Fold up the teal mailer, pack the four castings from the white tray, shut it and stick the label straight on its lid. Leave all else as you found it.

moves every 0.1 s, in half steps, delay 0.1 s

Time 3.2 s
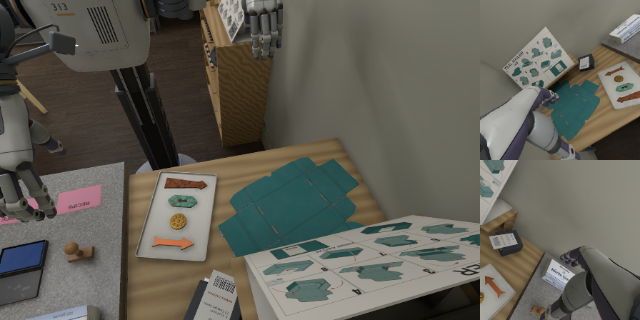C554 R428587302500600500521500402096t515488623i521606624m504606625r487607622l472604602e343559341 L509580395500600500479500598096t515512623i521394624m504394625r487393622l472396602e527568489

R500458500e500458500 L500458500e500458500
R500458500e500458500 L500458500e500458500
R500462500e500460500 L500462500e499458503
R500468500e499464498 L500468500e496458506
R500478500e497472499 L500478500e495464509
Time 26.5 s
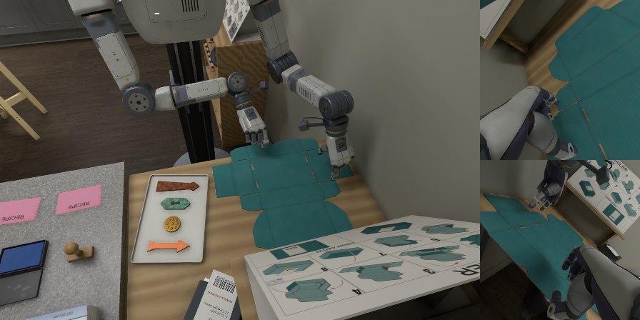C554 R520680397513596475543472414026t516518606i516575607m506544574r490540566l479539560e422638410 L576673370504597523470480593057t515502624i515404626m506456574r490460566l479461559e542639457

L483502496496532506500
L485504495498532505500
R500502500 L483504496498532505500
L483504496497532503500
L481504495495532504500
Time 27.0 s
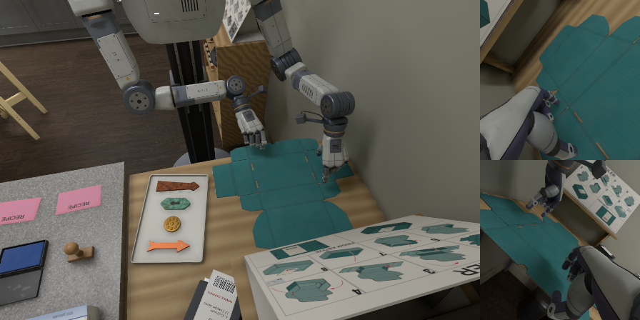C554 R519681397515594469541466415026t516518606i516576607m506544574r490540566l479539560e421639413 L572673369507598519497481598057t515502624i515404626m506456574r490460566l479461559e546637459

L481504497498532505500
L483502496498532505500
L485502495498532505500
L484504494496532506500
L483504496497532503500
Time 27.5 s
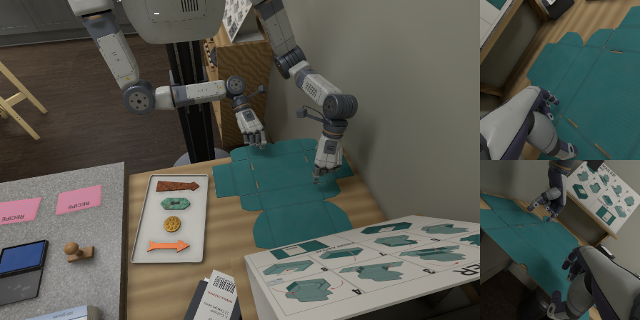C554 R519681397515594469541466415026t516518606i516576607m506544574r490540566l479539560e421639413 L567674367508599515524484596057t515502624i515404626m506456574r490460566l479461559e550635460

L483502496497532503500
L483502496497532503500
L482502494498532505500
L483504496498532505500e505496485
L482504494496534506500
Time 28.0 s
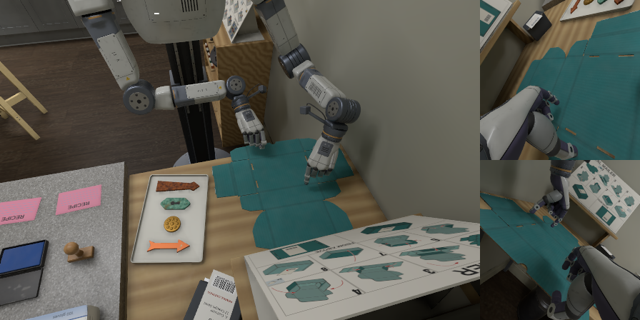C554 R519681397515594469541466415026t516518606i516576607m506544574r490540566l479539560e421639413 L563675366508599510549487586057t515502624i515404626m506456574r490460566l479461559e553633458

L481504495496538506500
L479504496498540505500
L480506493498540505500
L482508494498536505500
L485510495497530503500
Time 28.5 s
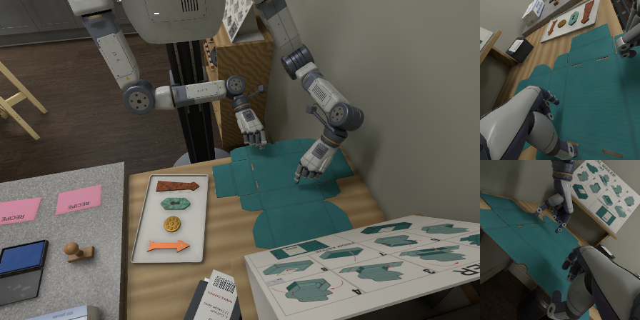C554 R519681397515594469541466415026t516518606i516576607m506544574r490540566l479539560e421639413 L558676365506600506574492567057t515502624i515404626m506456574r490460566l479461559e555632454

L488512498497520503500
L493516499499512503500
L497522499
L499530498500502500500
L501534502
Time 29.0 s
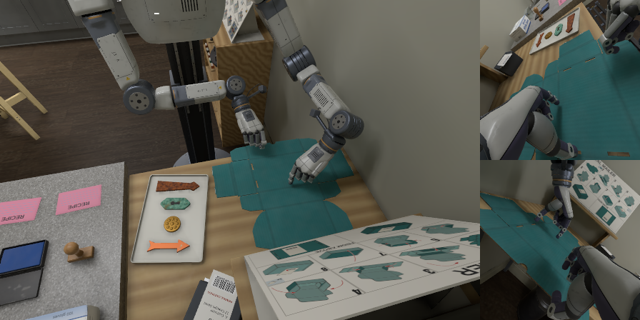C554 R519681397515594469541466415026t516518606i516576607m506544574r490540566l479539560e421639413 L556679364505600503584494554057t515502624i515404626m506456574r490460566l479461559e555631450

L502530504
L504532505
L504540505
L503542503i500501500
L503542503507500495500i500502500
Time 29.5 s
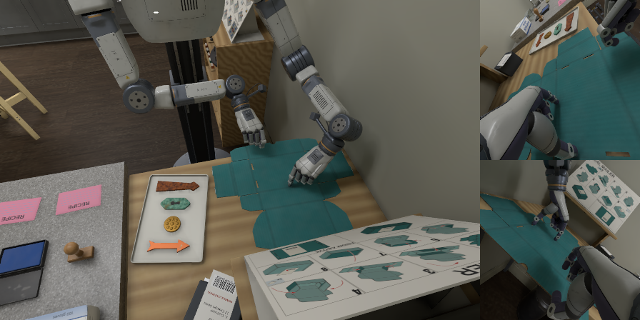C554 R519681398515594469541465415026t516518606i516576607m506544574r490540566l479539560e421639413 L556682364502600500584498554058t515502624i515402625m506456574r490460566l479461559e554631450

L501540502i500503500
Li500504501
hold
Li500504501
Li500505501
R504504490
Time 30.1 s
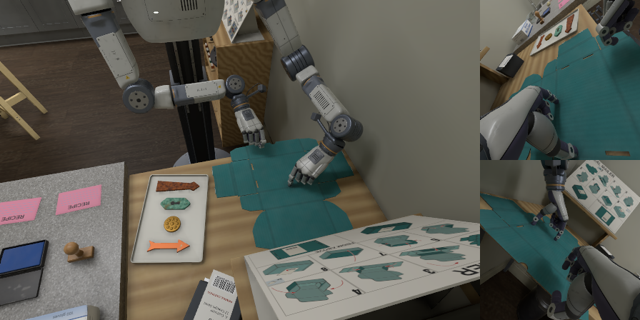C554 R519681398515594469541465415026t516518606i516576607m506544574r490540566l479539560e421639413 L557683364501600499585500553059t515503624i515402625m506456574r490460566l479461559e554631450

R505504487 Lt499498500
R505506487 Li500506502
R507504491
hold
Lt499497500i500507501
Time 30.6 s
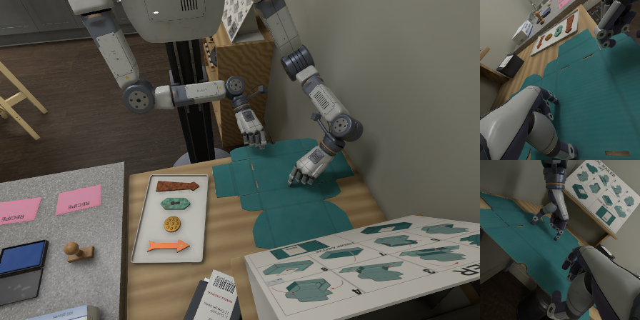C554 R519682397515594469541465415026t516518606i516576607m506544574r490540566l479539560e421639412 L557683364501600499585500553059t515503624i515402625m506456574r490460566l479461559e554631450

hold
R502508495
R498524496 Lt499497501
R495540498 Li500508502
R496548500502498499500 Li501508502
R498542494 Lt500496501i501508502
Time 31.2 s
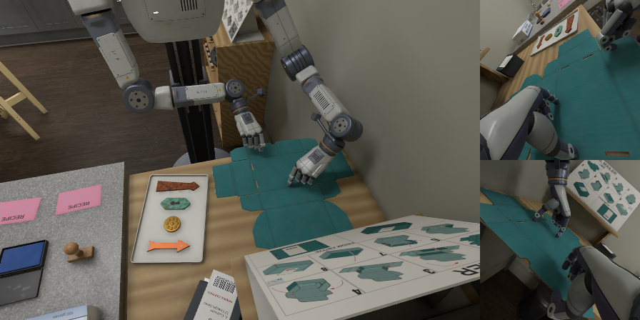C554 R518686397515594469541465415026t516518606i516576607m506544574r490540566l479539560e420639413 L556683364501600499585500553059t515503624i515403625m506456574r490460566l479461559e554632450

R503526481 Li501506501
R507510471501500502500 Lt500494501m500500499r500500499
R509506464 Lt500490501i500510501m500500497r500500497l500500498
R509500466i499501502e505494481 Lt500486501i500514502l501500497
R507490475e500494480 Lt500487501i500513502m500500497r500500497
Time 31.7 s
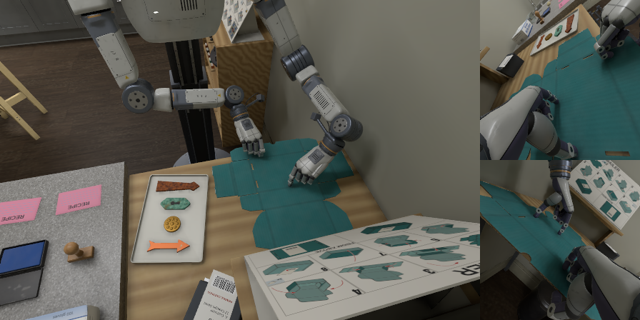C554 R519689394515594469541465416026t516518606i517575606m506544574r490540566l479539560e420639413 L557683364501600499584500554058t515503625i515402625m506456572r490460564l479461558e554631450

R506476482503500503500 Lt501490501i501512502m500500497r500500497l501499497
R505464487508500503500 Lt501493501i501510502m500500497r500500497
R507460480511500506500t500501500 Lt500497500i500507501m500500497r500500497l500500498
R511460469516500506500 Lt500499500i500506501m500500497r500499498l500500498
R514462457517500508500i500499499e512484467 Li500505501l500499499
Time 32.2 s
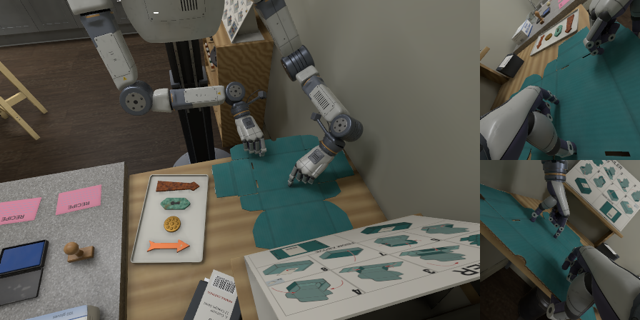C554 R519683391513596474542471414028t517517607i516576608m506544574r490540566l479539560e420638409 L556682364501600499585499553053t514498625i514403625m506456568r490460560l479460554e554632450

R517466447514500507500e516474450 Lt501501500m500499500r499499500l500499500
R518474440509500505500t499503498e517470443 Lt501502500i502504501m500500502r499499502l500500502
R520484435t500504498e515470448 Li503504501m500500503
R520494435t500505497e515470453 Lt500503500i503504501m500501503r500500503l500501503
R518504436e514470457 Li504504501m500500503
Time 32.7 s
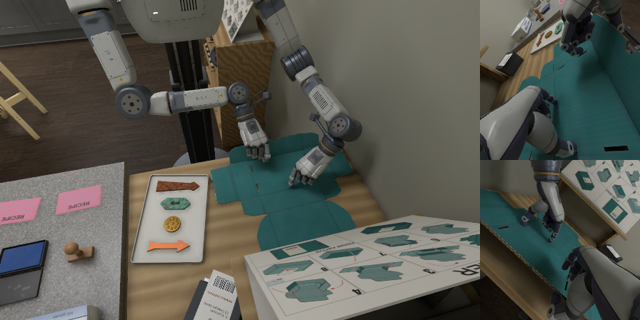C554 R520677382509598481543479412028t516516607i516575607m506544574r490540566l479539560e423633399 L556682363503600500584498554054t516497625i511402625m506456568r490459561l478460555e554632450

R516514441e513476469 Lr500501502
R515520448 Lm500500502l501500501
R512520462t499504498 Li504506502r500500501
R509514475 Lt499504500r500500501l501500501
Li504505502m500500501
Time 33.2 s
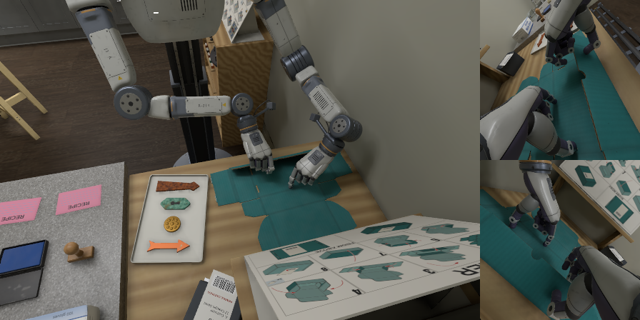C554 R523679371509598481543479412024t517520605i516575607m506544574r490540566l479539560e425629393 L557683364502600499584499555054t516497625i511400624m506457572r490460564l479460558e554632450

Lr500500501
Rt499500500
Rt500499500
Li504506502
R501506493 Lt499503499
R498492510t499499500 Lm500500499r500500499
R494474531501500502500t499499501
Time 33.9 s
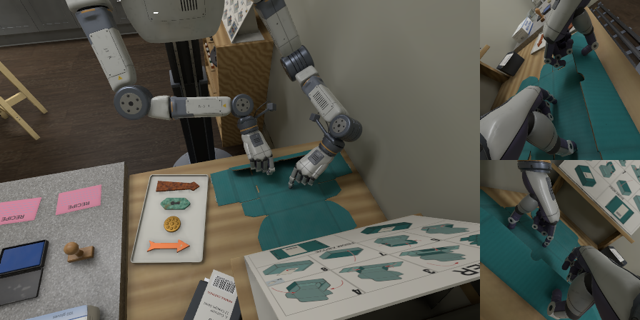C554 R523679370510598481543479412024t517520605i516575607m506544574r490540566l479539560e425629393 L557683364502600499584499555054t516497625i511400624m506457573r490459565l479460558e554632450

R485460552506496504500 Lt499504500
R476454562511490506500e478504494
R460456569517484510500e467504488
R443464570519482514500e456506488 Lm500500501
R427478568521482513500e442510492 Li504505502
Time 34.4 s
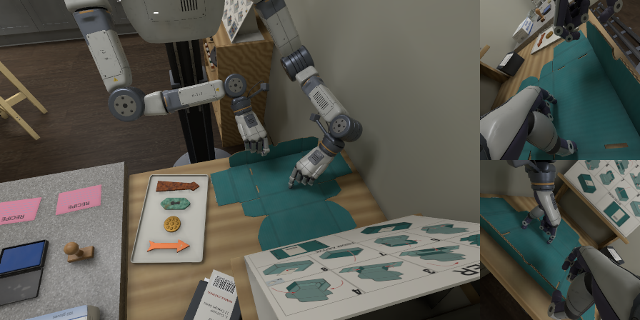C554 R516669385507599489550487414025t516519606i516575607m506544574r490540566l479539560e421630393 L557683363502600499584499555054t516497625i511400624m506457572r490459564l479460558e554632450

R417488561519482514500 Lr500500501
R435498541515486509500 Li504506502
R470502517 Lt499502499i504508502r500501500
R496504502503498503500 Lt499501499i504509502m500500498r500500498l500500499
Lm500500497l500500498
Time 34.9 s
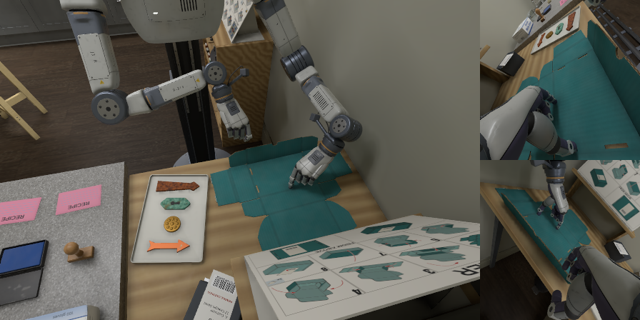C554 R502666396501600500559499419025t516519606i516575607m506544574r490540566l479539560e408632392 L557683363502600499584499555054t516497625i511400624m506457573r490460565l479460558e554632450

Lt499502500i504507502r500499498
Rt501499501i500501502
Rt501496507i499506509
Rt503487515i498516516
Rt499477516i499525514
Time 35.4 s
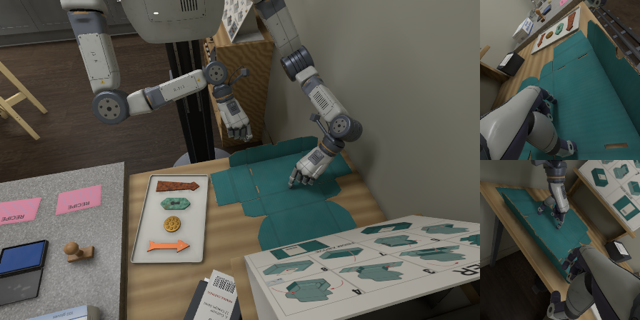C554 R502666396500600500559500419030t517517610i516579613m506544574r490540566l479539560e409632392 L557683363502600499584499555054t516497625i511400624m506457570r490459562l479460556e554632450

Rt498475510
Rt498481502
Rt499491499i501505499
hold
hold
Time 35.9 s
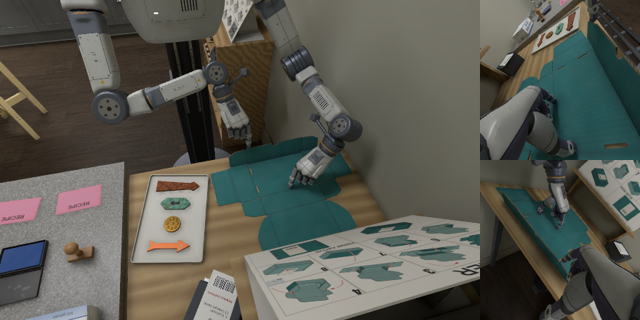C554 R502666396500600500559500419070t515488623i515603624m506544574r490540566l479539560e409632392 L557683363502600499584499555054t516497625i511400624m506457570r490459562l479460556e554632450

Lm500500501
Lt499503500i504507502
Li504506502r500500501l500500501
R500496489500498500500 Lt499504500m500500501
R494484476500492500500
R490484465501488502500 Lm500500501r500500501
R490504465503488501500 Lm500500501l501500501
R493522473503492501500 Li504505502
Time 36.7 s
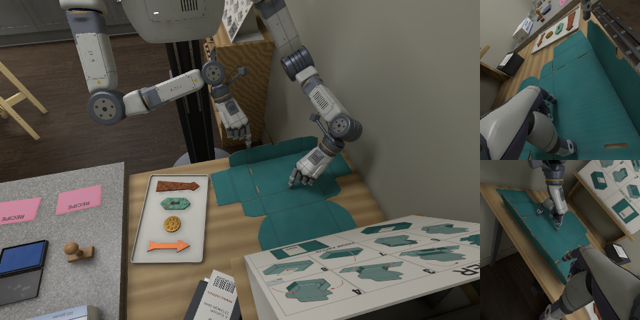C554 R501664394500600499562499421071t515488623i515605623m506544574r490540566l479539560e407630389 L557683364502600499584499555054t516497625i511400624m506457571r490459563l478460557e554632450

Lm500500501r500500501
R503508492500498500500 Li504505502
Lt499503499i504506502
Lt499502499i504507502m500500499r500500499
Li504508502l500500499
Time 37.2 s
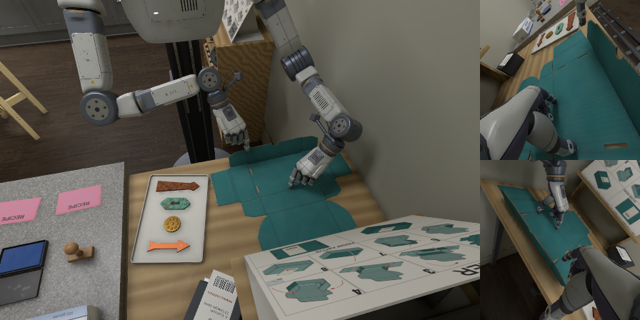C554 R500666391500600500566500425071t515488623i515605623m506544574r490540566l479539560e403629388 L557683364502600499584499555054t516497625i511400624m506457573r490459565l479460558e554632450

Lt499503500i504507502m500500498r500500498
Lm500500499
R503502497 Lt499504500i504506502
Lm500500501r500500501
Ll500500501
R503504497
Lm500500501
Li504505502r500500501
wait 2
R498500501t500502501i500496502 L501512508
R492498506i500493503l500500499 L500488511t499505499m500500501
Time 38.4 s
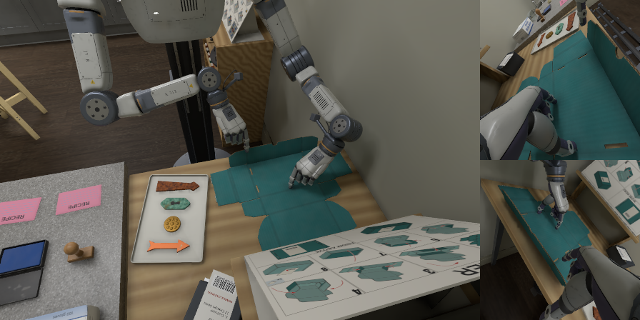C554 R499666391500600500566500425071t515488623i515605623m506544574r490540566l479539560e403629388 L557683364502600499584499555054t516497625i511400624m506457572r490459565l479460558e554632450

R486498508t500507502i500489503m500500498r500500498l500500498 L494480522508506494500
R483496511t500502501i500497501m499500500r500500499l501500500 L487478536505510496500t500502500i502505501
R481496517t500502500i500503499m500500501r500500501 L479488552503512497500t501502500i501500500m500500501r500500501l500500501
R481496517m500500501r500500501l500500501e487498499 L476496562501514497500
R482498514 L475504565500514500500t500501500i500499500
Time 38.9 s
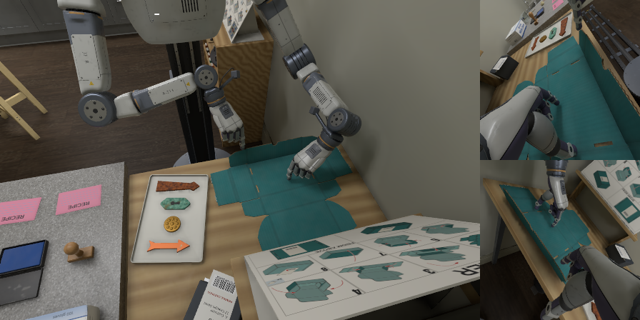C554 R496665393500600500566500425064t515492624i515599626m506544574r490540565l479539559e401630388 L555680370505600503586495550056t515502625i515405626m506457573r490459565l479460558e556632456

R483498511 L478506561500514500500e493504555
R483498511 L480510554501512502500
R483500511 L482514545501510502500
R489516509 L491522530500506500500
R495534504 L499528513
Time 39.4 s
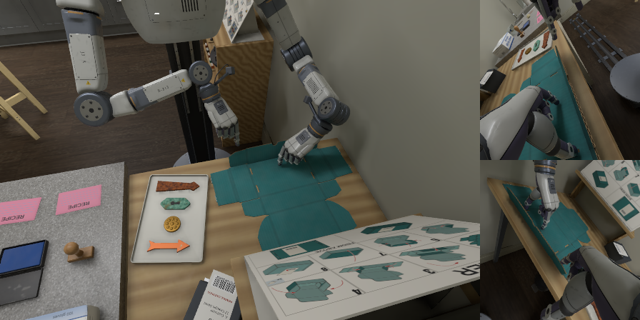C554 R492664396500600500566500425063t515493624i515598626m506544574r490540566l478539560e397630389 L550681384505600502591495541057t515503625i515404626m506457574r490459566l478460559e555632469

R500546500 L504534505502502499500
R501550497 L505542502
R503550497 L503544503
R504548494e493504505 Li502503501
R504534494 Li502504501
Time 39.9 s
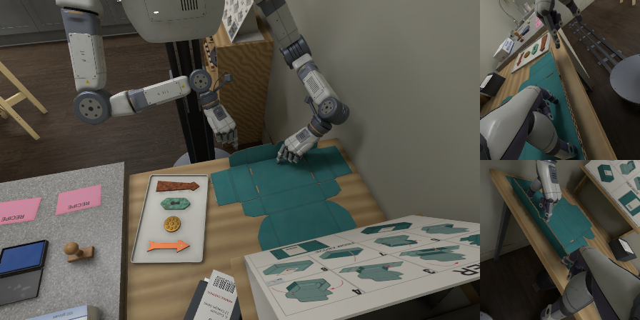C554 R491674397500600500566500425063t515493624i516598626m506544574r490540566l478539560e395632392 L550683386502600499592499539059t515503625i514401625m506457574r490459566l478460559e555632470

Li502505501
Lt500499500i502505501
R502500495 Li502505501
Li503506502
R506498482500504500500t500514500i500492499 Lt500498500
R512490462500514500500 Li503507502
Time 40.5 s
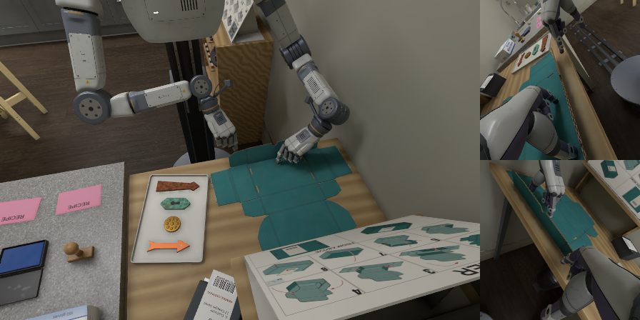C554 R491678397500600500566500425063t515493624i516598626m506544574r490540566l478539560e395632392 L550683385501600499592500539059t515504624i514402624m506457574r490459566l478460559e555632470

R519486448500522500500t500513500 Lt500497500
R525486446503526501500t500512500i500491499
R530490448501526502500t499513500i499488500 Lt499497500i502508502
R537494449500526500500t499513500i499487500e549500499 Lt499496501
R543498453500526500500t500510500i499488500e555498501 Li502509502
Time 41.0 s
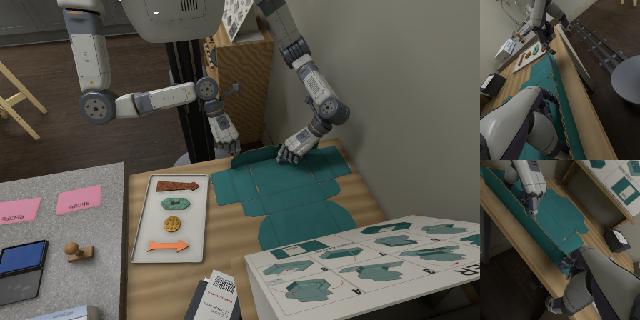C554 R495675388500600500552500415035t515513624i516582625m506544574r490540566l478539560e400632392 L550683385501600498592500539060t515504624i515402625m506457574r490459566l478460559e555632470

R549502457500526500500t500508500i500488500e561498505 Li503509502
R552504465500526500500t501508500i501488500 Li503509502
R554504475500526500500t500509500i501488500e569494510 Lt499496501i503510502
R550504485500520500500t500510500i500495500e564486497
R546502491500512500500t500510500i501495500e553476482
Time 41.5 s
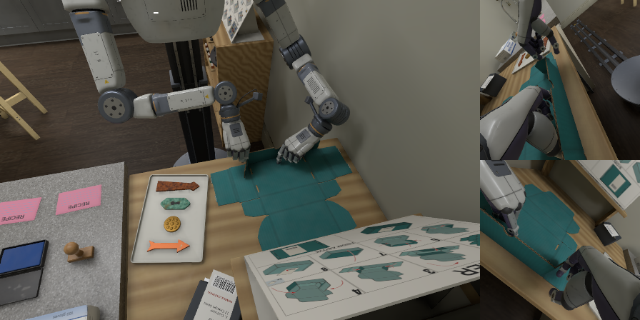C554 R505674380500600500533500405011t515527624i515562625m506544574r490540566l478539560e414632393 L550683385500600498592500539058t515502624i515403625m506457574r490459566l478460559e555632470

R536502493t500501499i500497499e538474477 Lt500496500i503510502
R530502494t501506498i502490498m500500498r500500498l501500498e529478481
R524502494t503512496i503485495m500500497r500500497e521484489 Li503511502
R522500495t503518494i503484494m500500497l501500497
R520500496m500500497r500500497
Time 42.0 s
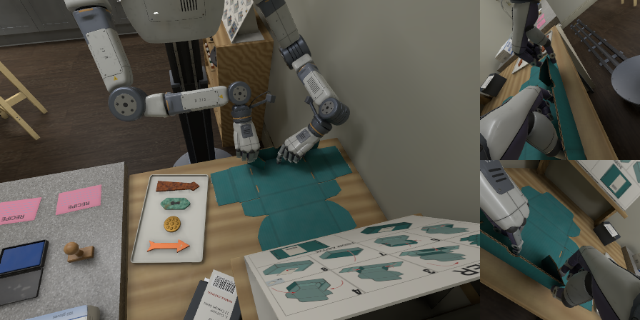C554 R513675379500600500527500404001t514532624i517554625m506544573r490540564l479539558e423627390 L550683385501600498592500539058t515503624i515403625m506457574r490459566l478460559e555632470

R518500497t504516494i501491496m500500497r500500497l501500497
R520500496i501492497m500500497 Li503512502
R523500497t506516495m500500497r500500497l500501498
R523500497t507516495m500500497l500500498
R521500498m500500497r500501497l500500498 Li502511502
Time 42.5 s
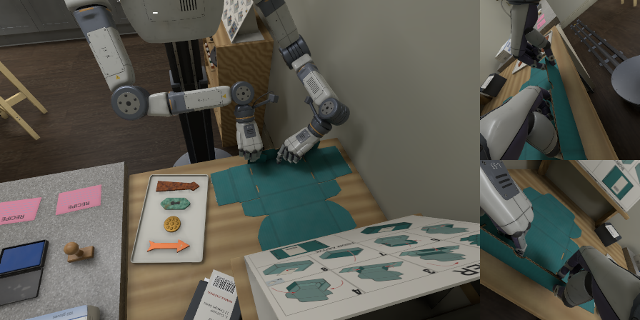C554 R515675379500600500527500404000t512534623i517550624m506544568r490540561l479539555e426626390 L550683385500600498592500539056t514502624i515404625m506457574r490459566l478460559e555632469

R522500500t507514496i501492497m500500497l500501498
R522500501i501493497m500500497r500501498l500501498 Lt501498501
R521500504t507513496i501494497m500501498
R519502505t506512497i501494498m500501498r499501499l500501499
R518502506t505511497i501494498
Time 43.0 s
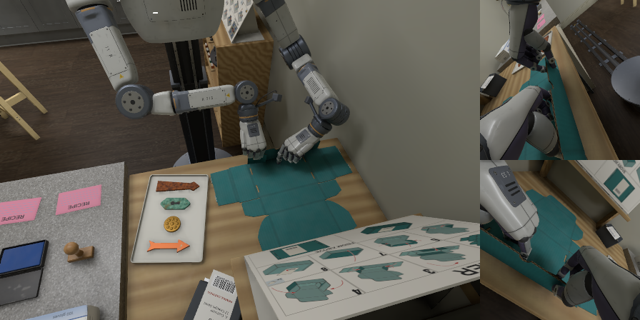C554 R517674380500600500527500404000t513534624i517551624m506544564r490541557l479540552e429626391 L550683385500600499592500539056t514501624i515404626m506457574r490459566l478460559e555632469

R515502505t504513496i501491497r499501499
R513502505t504511496r500501499l500501499
R511502506t504511497
R513502505t504509498i502491497r500501499 Lt502499500
Li502511501
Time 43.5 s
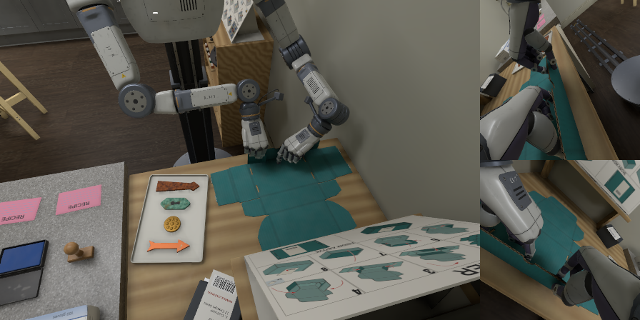C554 R519674381500600499527499404000t514535624i516554625m506545563r490542556l478542551e430626392 L549683385501600498592500539056t514501625i515404626m506457574r490459566l478460559e555632469

Rt503508498i501492498
Rt504507498i501494498 Lt502499500
Rt503505498i500496498m500500501r500500501l501499501 Lt502499500
R510504498t503503499i500497499m500499503r500500502l501499502 Li502510502
Rt502503499i500498499m500499504r500499503l501499503
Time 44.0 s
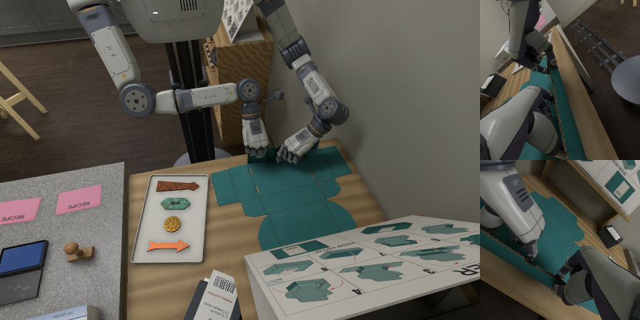C554 R519674382500600499527499404000t515534624i516554625m506545563r490543556l478542551e430626392 L549683385501600498592500539057t515502624i515405625m506457574r490459566l478460559e555632469

Rt502505499i501496499m500499504r500499503l500499503
Rt501506499m500500501r500500501l500500501
R503502497t500502500i500498500m500500499r500500499l500500499
R504496498t500499500i500501500m500500498 Lt502500500
R501480497t500496500i499503500m500500498r500500498
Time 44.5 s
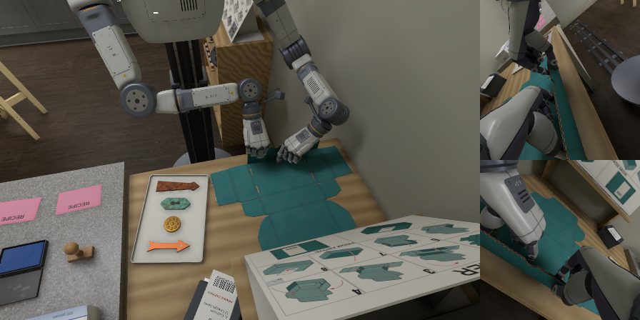C554 R520674382501600499527499404000t515534624i516555626m506544566r490542559l478541553e431626392 L549683385501600498592500539056t515502624i515404625m506457574r490459566l478460559e555632469

R497464499t500495499i499505499r500501499
R493454499t500488499i498517499m500500502r500500502l501499502e497488482 Lt503500500
R490452498t500488499i499518498m500500504r500497504l500499504e496480469 Lt503501500
R480458493501498502500t500492500i499512500m500500504r500498506l500499503e486474458
R464470491501494502500t500501500i500502500e468482459
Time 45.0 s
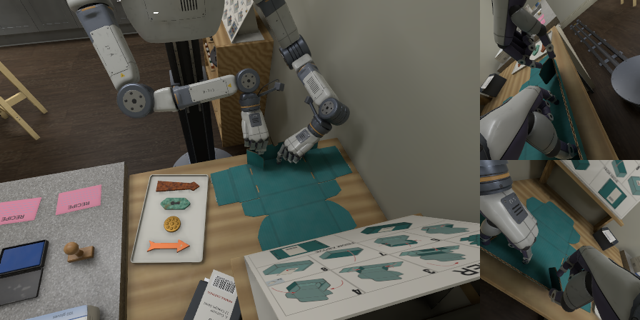C554 R518665383501600499528499404019t515522624i515569625m506544567r490541559l479540554e430624389 L550683385501600498592500539057t515502624i515404625m506457574r490459566l478460559e555632469

R439482485501490502500t500504501i500497501m500500506r500501503l500500502e438494461
R427490481503488501500r500500502e421500466
R445496482m500500502r500500502 Li502511502
Rt500501500m500500502r500500502l501500502
R500504496 Lt500500501
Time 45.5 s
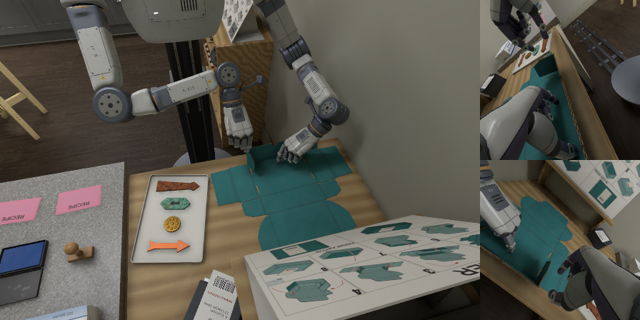C554 R505660381501600500534500406019t515523625i515571625m506544573r490540565l478540557e417622381 L549683385500600498592500539057t516502624i515404625m506457574r490459566l478460559e555632469

hold
Rl500500501 Lt499500500
Lt498501499
hold
R506504493 Lt498501500
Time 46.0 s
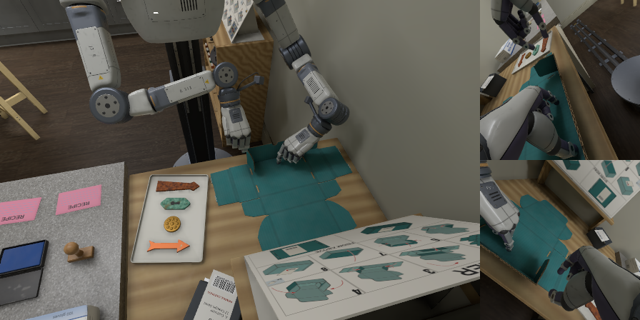C554 R504660381500600500534500406018t515524625i515570625m507543574r490540566l479539559e416622381 L549683385501600498592500539057t517502625i515404626m506457574r490459566l478460559e555632470

Li503511501
Lt498501500
hold
Lt497500500
Lt497500500i503510502
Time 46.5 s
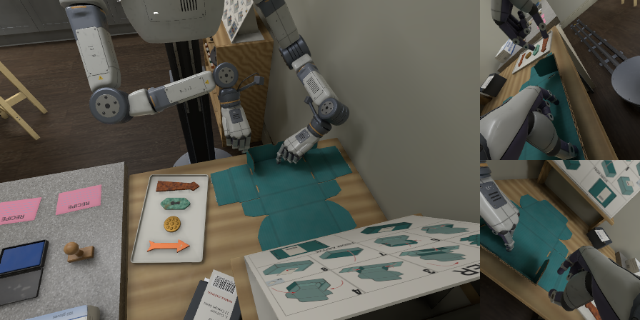C554 R504660380500600500534500406018t515524625i515570625m507543574r490540566l478539559e416622381 L549683385500600498592500539057t516503625i515404625m506457574r490459566l478460559e555632470

Rt500499500i500501500
Rt500492502i500510502
Rt500479502i500519502
Rt500471500i500529499 Lt498499499
Rt500473497i500525497
Rt500483496
hold
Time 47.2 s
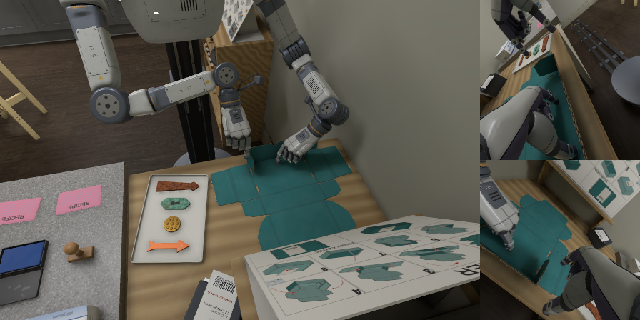C554 R504660380500600500534500406060t515496625i515599626m507544575r490540566l478539559e416622381 L549683385500600498592500539058t514503624i515404625m506457574r490459566l478460559e555632470

Rt500497499i500503499
hold
Lt499499501
hold
hold
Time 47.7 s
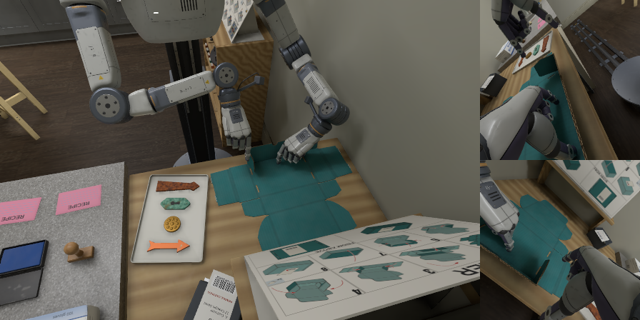C554 R504660380500600500534500406071t515488623i515605624m507544575r490540566l478539559e416622381 L550683385500600498592500539058t514503624i515404625m506457574r490459566l478460559e555632470

Lt500499500i503511502
R499506492500498500500t500515502i500490502 L504528505t500509499i503503503
R487510486498498501500t500517500i500488502 L504504505t500511498i503502502
R475514482497496499500t500515498i500488501 L495486498t500511498i503498501
R468516481496496500500t500509493i500495499 L477480482505498491500t501503499i504498499
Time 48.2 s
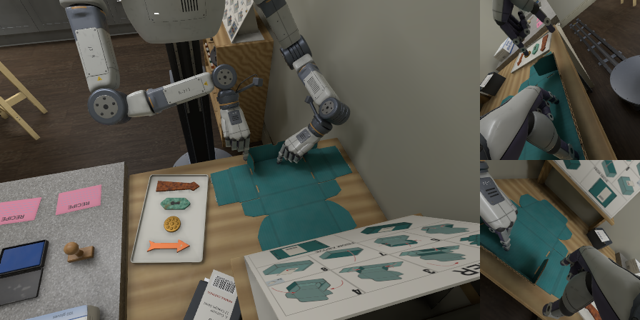C554 R503661379500600499535499406051t515502624i515592627m507544575r490540566l478539559e414622380 L550682386502600500592498539067t514511623i516402626m506457574r490459566l478460559e555632470

R465514484495496498500t501510486 L464482465i501495498
R465514484t501510485i500495490 L453492457501496497500i498494498
R464516483497498497500t500507489i500491485 L451500451501496497500i497492497
R468516481497496497500t500505495i501490483e457494492 L450506449502494499500
R469516483495496498500t499500500i501495494e459492491 L451508451
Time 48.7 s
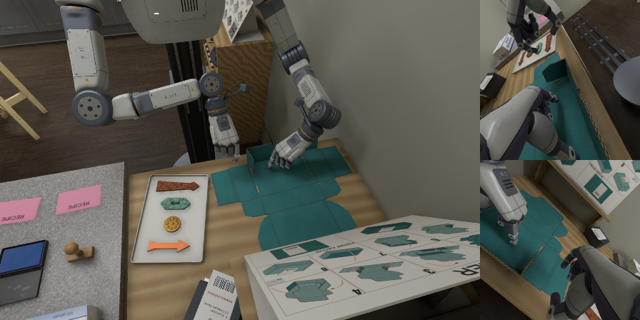C554 R495664375502600496538496407031t516516608i515581615m507544575r490540566l478539559e404622379 L541680377505600502591494542071t515513623i516398625m506457574r490459566l478460559e553634464

R469516483496496500500t500505498i500498500m500500499r500500499l500500499 L453508457500496500500
R470520487497496499500t500501499i500501500r499500500l501500500 L464514467
R474522485497498499500t501505498i501497497r500500499l501500499 L482524484
R479526487497498497500t501506499i501493496m500500497r500500497l500500498 L498532496
R483530485t501508499i501491497l500500497 L506534504
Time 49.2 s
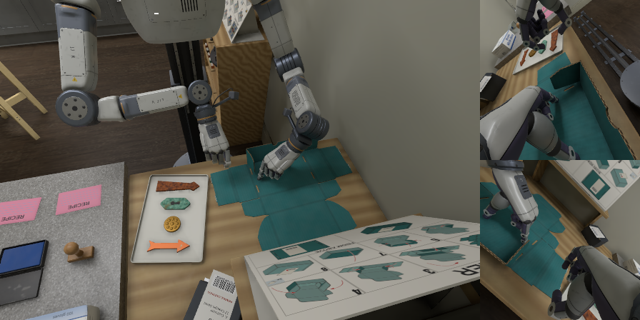C554 R488668371503600493540493409026t516520606i516578610m507544574r490540566l479539559e395621378 L532682369505600503590494544070t515513623i515398625m506457574r490459566l478460559e548636456

R486534487497498499500t500497501i500500499m500500501r500500501l500500501 L507540506i499495498
R490536482497500499500r500500502l500500502 L503538503
R493538483497500499500l500500502 Li500497499
R495540483r500500501l500500501e495504504
R496542484e497504503 Lt500499500e488508498
